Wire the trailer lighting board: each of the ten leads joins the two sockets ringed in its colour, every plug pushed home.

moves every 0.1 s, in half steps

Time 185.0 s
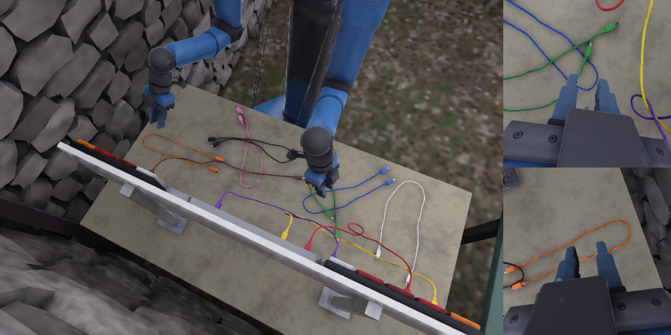C568 R403724382469585457419500559026e466704466 L539725321524594475437495422026e554704400

L440576579504454502500
L442580577506452501500
L444582574504452499500
L451576566504456499500
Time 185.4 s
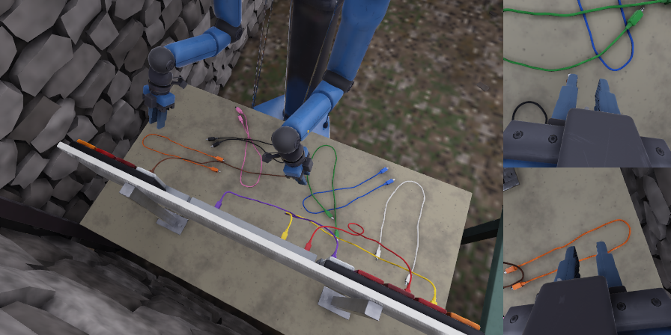C568 R403724382469585457419500559026e466704466 L526743338532594487468498405026e556704407

L464558550504468499500
L476538532503478498500
L489518515
L496504505501496502500
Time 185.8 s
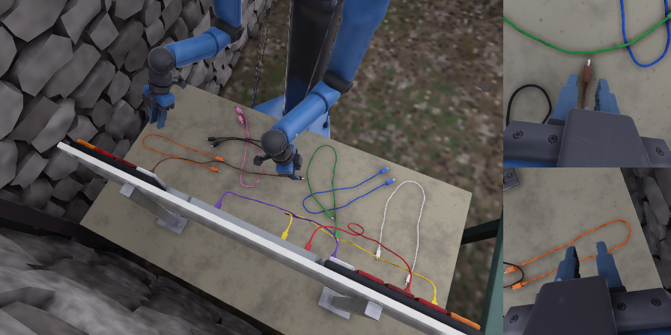C568 R403724382469585457419500559026e466704466 L522750344535594493481500402026e555704407

hold
hold
hold
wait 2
L500498497
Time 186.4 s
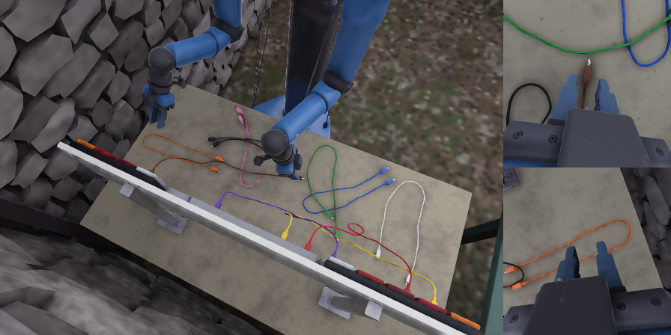C568 R403724382469585457419500559026e466704466 L522750344534594494482500402026e555704407

hold
L500500500
hold
hold
L504508499499500496500
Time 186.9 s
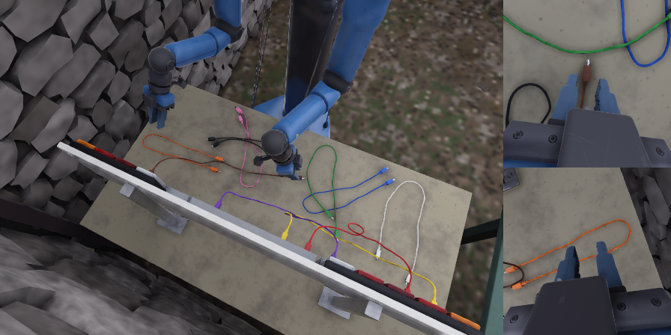C568 R403724382469585457419500559026e466704466 L522750343534594494482500402026e555704406

L509518499498498490500
L509526499499498488500
L506532498499498491500
L503528498498498494500
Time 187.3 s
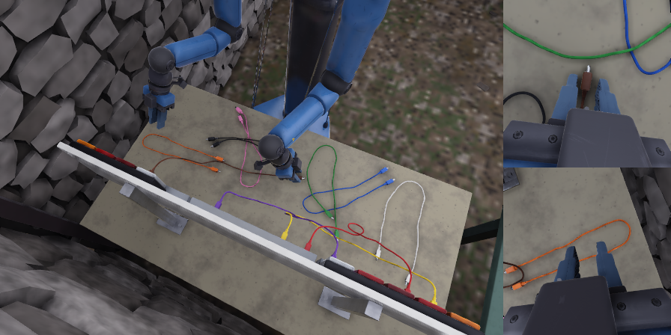C568 R403724382469585457419500559026e466704466 L524755343541591493483500401026e554704406

L503520500499500498474
L501510502500500500500
hold
L500500500
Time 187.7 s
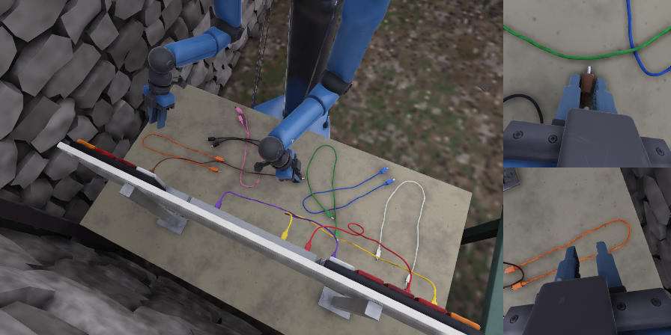C568 R403724382469585457419500559026e466704466 L524758343542591493484500401021e554704405

hold
L500500500
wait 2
L498486497498510501500
L494468495498522501500
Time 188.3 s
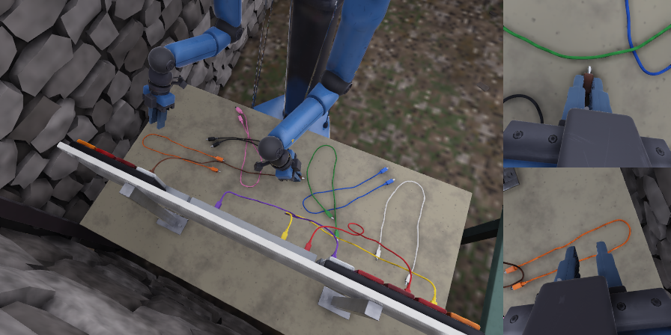C568 R403724382469585457419500559026e466704466 L524757343541591492481500402011e554704406

L488444486498538501500
L479422478500552503500
L471410466500560503500
L466408458500564500500
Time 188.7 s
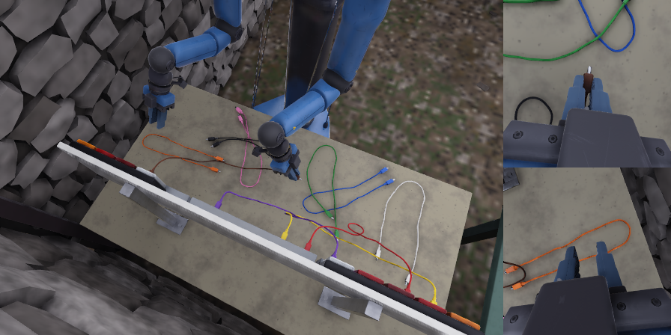C568 R403724382469585457419500559026e466704466 L519741338533591477447498415011e555704407

L458412451499566498500
L452414443499566498500
L450416440500566500500
L449418438500566500500
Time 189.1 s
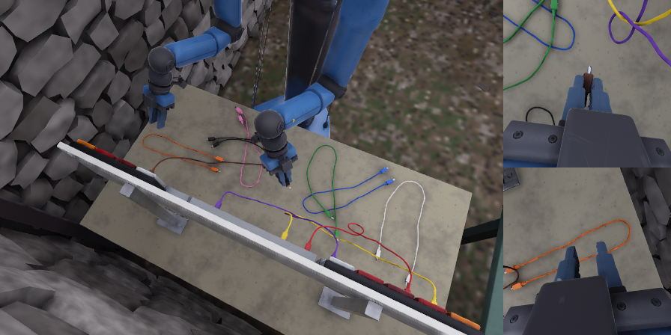C568 R403724382469585457419500559026e466704466 L511724328521591465416498446011e548703400

L449420438497566500500
L450422440496566498500
L450426440496566498500
L450430440496566501500
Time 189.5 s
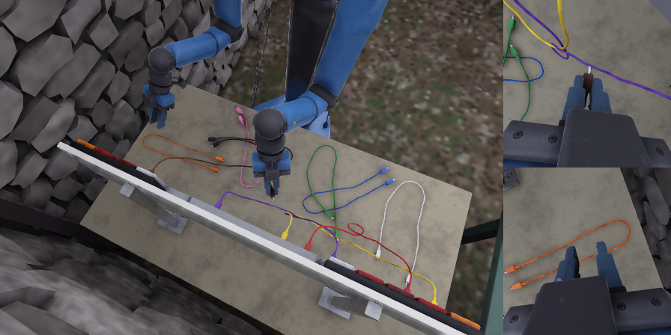C568 R403724382469585457419500559026e466704466 L498705313499590457400499500011e539700387

L453438440497564500500
L457452442496558498500
L468474451499542498500
L480494465500524500500
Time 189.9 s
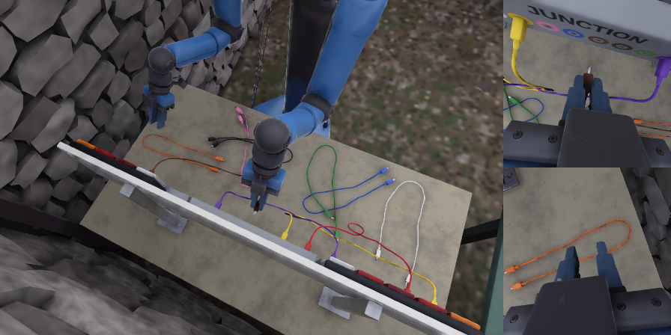C568 R403724382469585457419500559026e466704466 L489695300482590460408500540012e534694374

L490500482
L498500497
hold
hold
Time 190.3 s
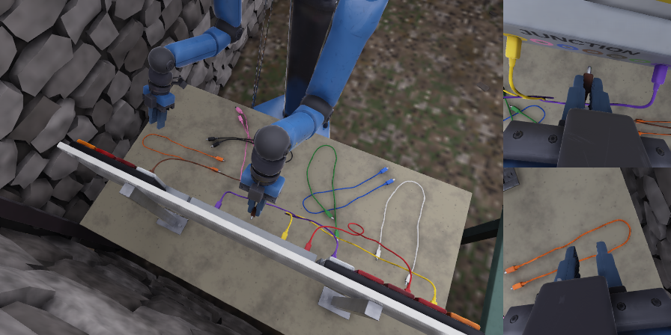C568 R403724382469585457419500559026e466704466 L488695298480590460410500544012e534693373

hold
hold
hold
L497498492
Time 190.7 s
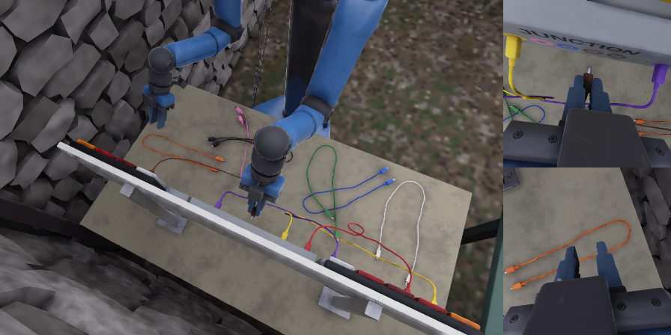C568 R403724382469585457419500559026e466704466 L488695298481590460410500544012e534693373

L492498486
L491498484
L492500486
L494498485
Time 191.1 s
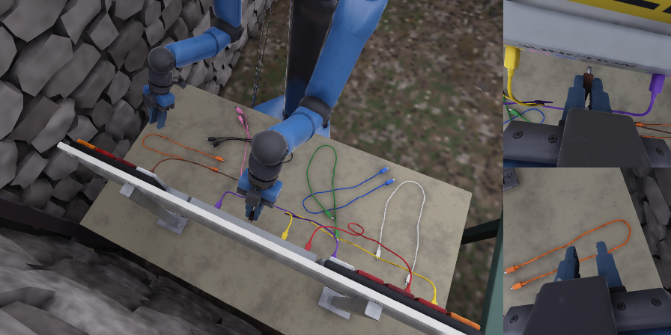C568 R403724382469585457419500559026e466704466 L486695295481590461410500544011e532691371

L495498486
L494500487
L492500486
L492500481496500501500
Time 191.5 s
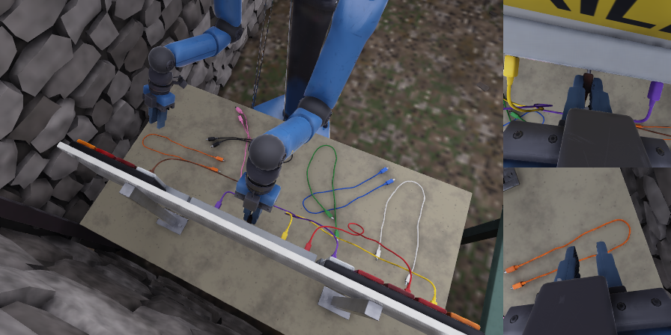C568 R403724382469585457419500559026e466704466 L485695293481590461410500544011e531690369

L489500478
L488500476494500502500
L489500474493500505500
L488500472
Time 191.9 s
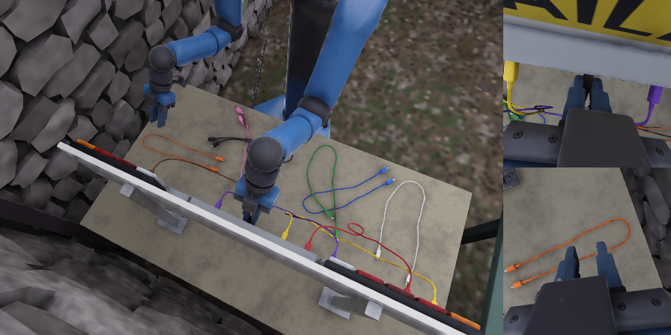C568 R403723383469585457419500559026e466704466 L485695292481590461410500544011e531689368

hold
hold
R508508487503488500500 L493500483494498502500
R522512479503474500500 L497500492496498501500
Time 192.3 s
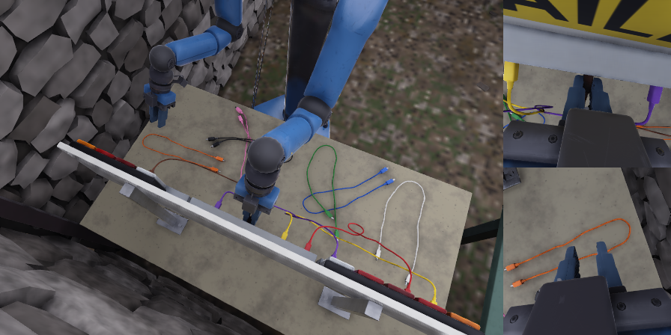C568 R404724383470585456417500556026e466704467 L485695292481591462410500544011e530689367

R541514471502456503500 L499500498497500502500
R557516467503440505500 L501500502
R566516466502432503500 L499500498
R569514466502430503500 L498500497498498501510
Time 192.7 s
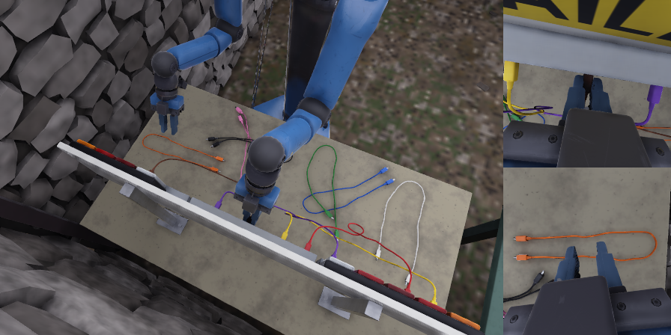C568 R414727376484585450403497525026e466704466 L485695292481590461410500544011e531690368

R565512467503428500500 L497500495500498500508
R562514466503428498500 L497500495500500500500
R558520464502428499500
R558528464500428497500
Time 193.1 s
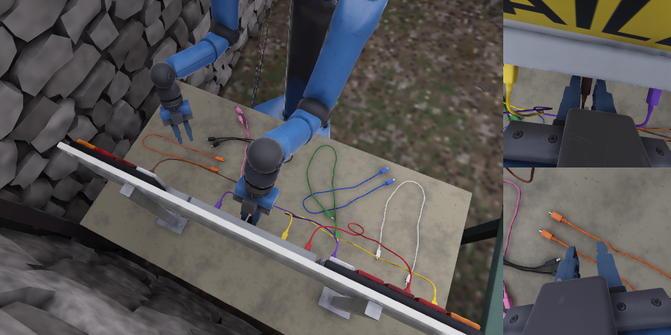C568 R428730369512586451404497471026e463703460 L484695291481590461410500544019e531690368

R557542462502428496500
R554554462503428498500
R549562458503430498500
R545562456502436499500 L501498502
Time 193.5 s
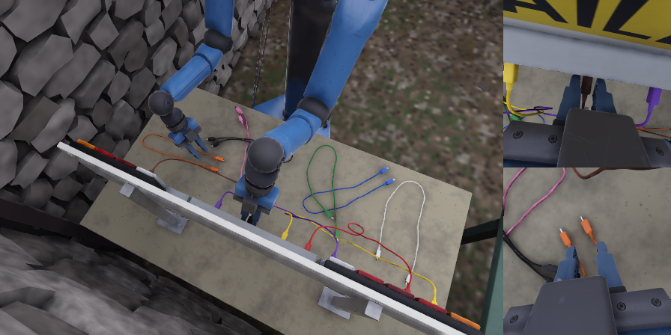C568 R441742359540586469439500421026e457699447 L484695291481590461410500544019e531690368

R533546464500450500500 L503482505497500502500
R521526478500468500500 L506464515492502503507
R510510490500486500500 L517452545486506508500
R504502499 L525454573481512511500
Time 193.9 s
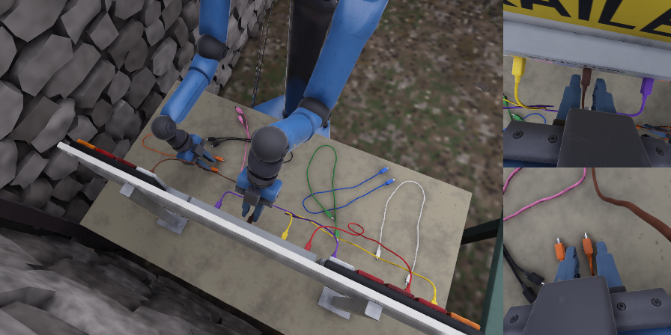C568 R447749353547586481462500408026e454695437 L486689295477587456411500546019e532691371

L525480595478518513500
L524506600476520514500
L519514579481516511500
L511510551489512508500
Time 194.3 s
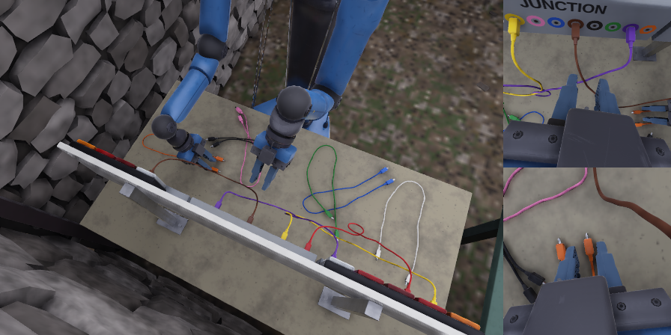C568 R447749354547586481462500408026e454695437 L491687314464577447417500556026e544701391

L504506524
hold
hold
hold
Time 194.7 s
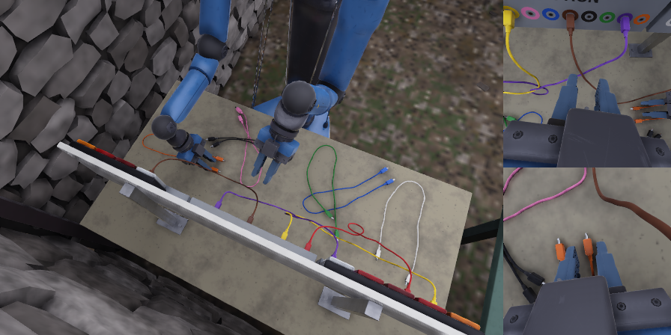C568 R447749353547586481461500408026e454695437 L492688318460574446419500559026e547702394

R503508500
R506518498500498503500
R506528498
R503532498
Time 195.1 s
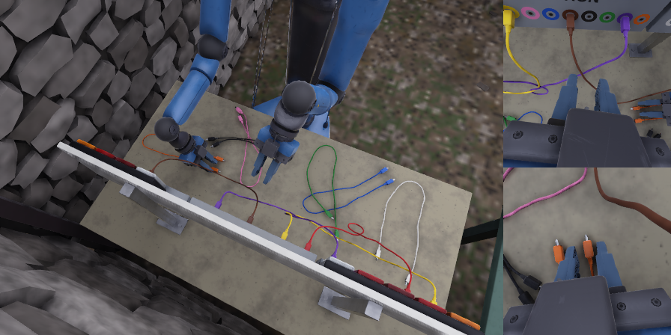C568 R448753353546587481462500407026e454695437 L492688318460574446419500559026e547702394

R502530499
R500522500500500500474
R500512500
hold
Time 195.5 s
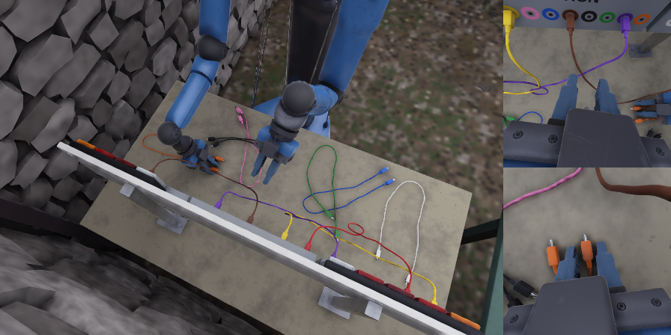C568 R448758353546587481462500407026e454694436 L492688318460574446419500559026e547702394

hold
hold
hold
hold
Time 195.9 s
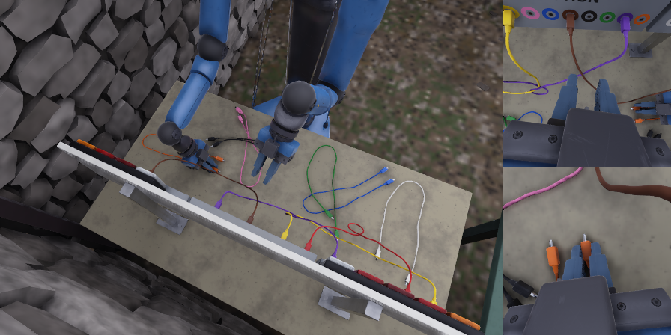C568 R448758353546587481462500407012e454694436 L492688318460574446419500559026e547702394

hold
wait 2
R495490506502512499500
R489482515504526499500
R479478537510542500500
